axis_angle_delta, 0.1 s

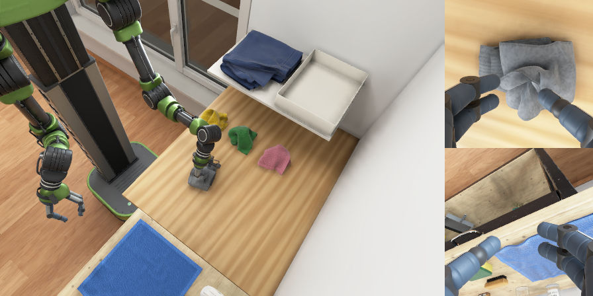R 376 -362 231, 41 -11 -91, 33 94 4, 37, tips 0 -27 146, 12 27 146, -12 27 146. L 561 137 88, -2 14 -99, 16 -98 -14, 38, tips 0 28 145, 12 -27 146, -12 -27 146. Base. Camera 953 -297 1241, -30 43 -85, 77 64 5

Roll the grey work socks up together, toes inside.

right thumb: 0.0 0.0 0.0; index: 0.0 0.0 0.0; middle: 0.0 0.0 0.0
left position: 0.1 -0.2 -0.1; rotation: 0.87 0.22 0.44 1.1; gripper: 3.8; thumb: 0.0 0.0 0.0; index: 0.0 0.0 0.0
base: 0.0 0.0 0.0
